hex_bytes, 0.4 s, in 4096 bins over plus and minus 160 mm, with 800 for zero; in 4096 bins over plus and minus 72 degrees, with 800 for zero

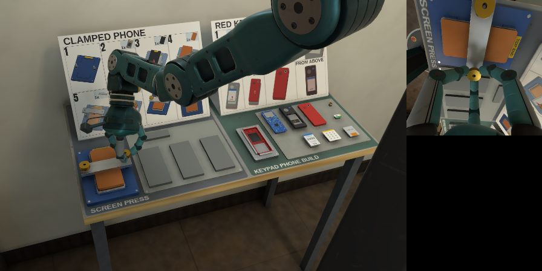R -159 764 761, 0 100 0, 3 0 100, 22, tips 0 -20 152, 17 10 152, -16 9 152. Base. Camera 818, 4 67 74, 100 -7 0

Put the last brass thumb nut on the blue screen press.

7FE80185C800800800F34800800800800800800800800800800800800
